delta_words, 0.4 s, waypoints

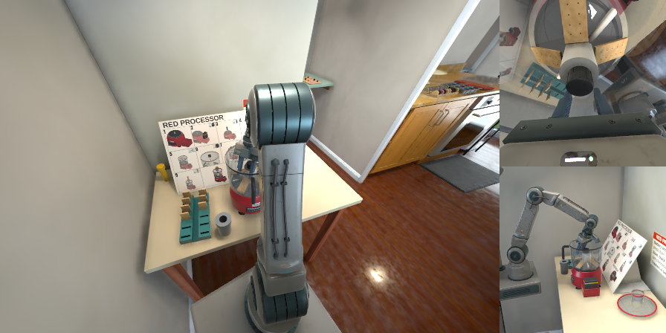R -20 470 491, -20 91 -36, 88 0 -47, 41. Base. Camera 684, 0 66 75, 100 0 0

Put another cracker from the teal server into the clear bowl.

R left 10 up 76 near 16 tipaway 3 ccw 6 tipright 1
